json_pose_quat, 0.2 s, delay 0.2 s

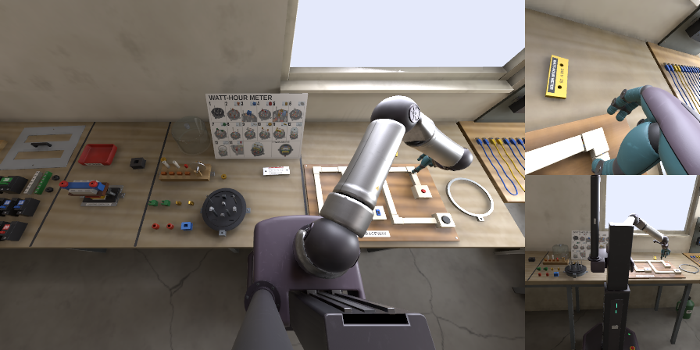R 430 -546 919, 1 2 -100, 72 -69 0, 63, tips 15 6 124, 24 85 125, 5 84 125, -10 40 60, -22 41 54. Base. Head 0 63. Camera 6 151 1658, 45 0 -89, 0 -100 0
{"arm": {"position": [0.430, -0.546, 0.919], "rotation": [0.005, -0.920, -0.391, -0.009], "gripper": 0.063, "thumb": [0.015, 0.006, 0.124], "index": [0.024, 0.085, 0.125], "middle": [0.005, 0.084, 0.125], "ring": [-0.010, 0.040, 0.060], "little": [-0.022, 0.041, 0.054]}, "base": [0.000, 0.000, 0.000], "head": [-0.001, 1.099]}

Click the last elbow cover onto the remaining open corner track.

{"arm": {"position": [0.405, -0.537, 1.037], "rotation": [0.003, -0.933, -0.359, -0.003], "gripper": 0.061, "thumb": [0.015, 0.008, 0.124], "middle": [0.006, 0.084, 0.125], "ring": [-0.010, 0.040, 0.063], "little": [-0.021, 0.039, 0.059]}, "head": [-0.001, 1.097]}
